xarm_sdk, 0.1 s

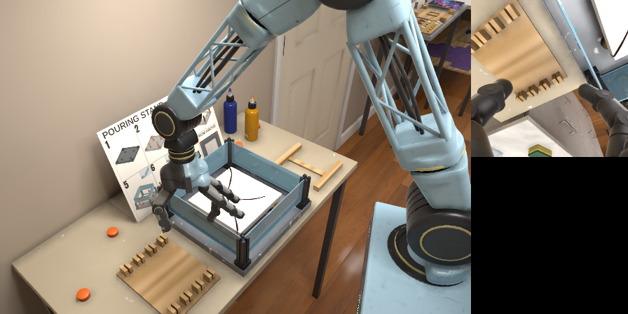R 594 27 162, -10 14 -99, -81 -58 1, 89, tips 0 -63 176, 30 125 157, 0 50 177, -30 120 161. Base. Camera 251 622 897, 27 -73 -62, -94 -35 0
arm.set_servo_cartesian([593.7, 26.9, 162.0, 179.6, 9.9, -54.6])
arm.set_gripper_position(497)
arm.move_thumb(0.0, -62.7, 176.1)
arm.move_index(30.3, 124.7, 156.8)
arm.move_middle(0.0, 49.7, 177.4)
arm.move_ring(-30.3, 119.8, 161.3)
base.move(0.0, 0.0, 0.0)

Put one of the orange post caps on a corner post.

arm.set_servo_cartesian([643.4, 71.7, 152.8, 180.7, 7.3, -39.9])
arm.set_gripper_position(396)
arm.move_thumb(0.0, -53.7, 176.1)
arm.move_index(30.3, 124.9, 156.5)
arm.move_middle(0.0, 38.7, 165.5)
arm.move_ring(-30.3, 124.6, 156.7)
base.move(0.2, 0.0, 0.0)
